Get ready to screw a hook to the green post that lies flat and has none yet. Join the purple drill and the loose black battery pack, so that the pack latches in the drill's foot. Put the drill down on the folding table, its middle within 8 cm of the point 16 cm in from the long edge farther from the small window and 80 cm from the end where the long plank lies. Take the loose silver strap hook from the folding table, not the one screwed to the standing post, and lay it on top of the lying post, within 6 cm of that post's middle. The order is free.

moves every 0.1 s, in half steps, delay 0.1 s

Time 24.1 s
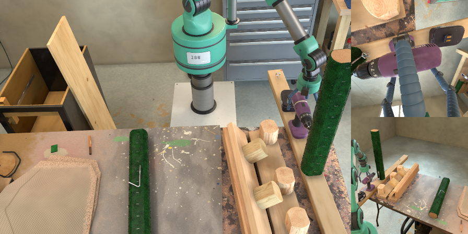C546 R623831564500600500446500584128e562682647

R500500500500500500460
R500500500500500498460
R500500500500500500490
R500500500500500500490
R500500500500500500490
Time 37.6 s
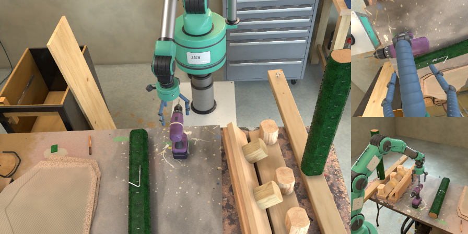C546 R464803543501600501545500411128e485662649

R501468508
R500484504
hold
hold
hold
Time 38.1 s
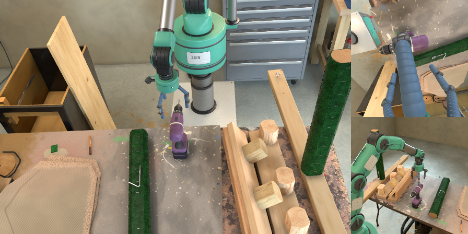C546 R464796545501600502545501411128e485658653

hold
hold
hold
hold
hold
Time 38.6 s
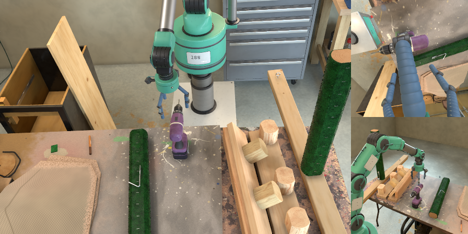C546 R464796545501600502545501411128e485658653

hold
hold
hold
hold
hold
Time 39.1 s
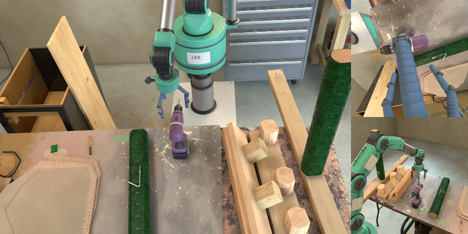C546 R464796545501600502545501411128e485658653

done
